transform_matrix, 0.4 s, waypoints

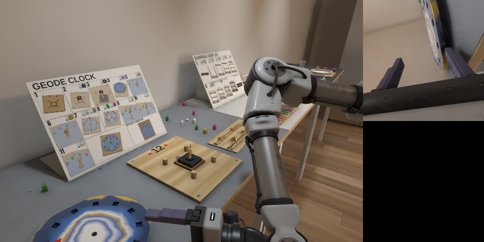R 479 578 65, 79 60 -10, -9 -6 -99, 80. Base. Camera 203 750 426, 71 -59 -38, -63 -77 1
matrix: 0.604 -0.089 0.792 0.479 -0.797 -0.056 0.602 0.578 -0.010 -0.994 -0.105 0.065; gripper: 0.080
base: 0.000 0.000 0.000

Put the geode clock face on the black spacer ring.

matrix: 0.604 -0.083 0.793 0.504 -0.797 -0.054 0.602 0.593 -0.007 -0.995 -0.099 0.055
